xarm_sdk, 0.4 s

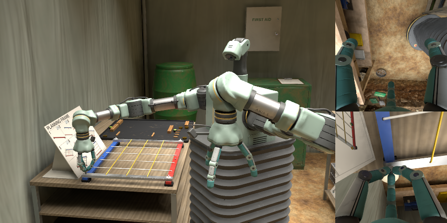R 612 -388 70, 0 0 -100, -32 95 0, 7, tips 0 -11 147, 10 6 147, -10 6 147. L 383 417 327, 0 0 -100, 0 -100 0, 142, tips 0 82 147, 71 -41 147, -71 -41 147. Base. Camera 904 1159 743, -41 -87 -26, -90 43 -2
right.set_servo_cartesian([612.5, -388.4, 69.7, 179.9, -0.1, -161.5])
right.set_gripper_position(39)
right.move_thumb(0.0, -10.6, 146.6)
right.move_index(9.8, 5.8, 146.5)
right.move_middle(-10.0, 6.2, 146.6)
left.set_servo_cartesian([382.6, 416.6, 327.3, 179.9, 0.1, 0.0])
left.set_gripper_position(850)
left.move_thumb(0.0, 82.0, 146.6)
left.move_index(71.1, -41.1, 146.5)
left.move_middle(-71.1, -41.0, 146.5)
base.move(0.0, 0.0, 0.0)

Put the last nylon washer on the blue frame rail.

right.set_servo_cartesian([612.4, -388.4, 54.8, 179.9, 0.0, -161.5])
right.set_gripper_position(0)
right.move_thumb(0.0, -3.9, 143.0)
right.move_index(0.9, 0.7, 141.4)
right.move_middle(-1.0, 1.0, 141.4)
left.set_servo_cartesian([382.4, 416.6, 327.4, 180.0, 0.1, 0.0])
base.move(-0.1, -0.1, 0.0)
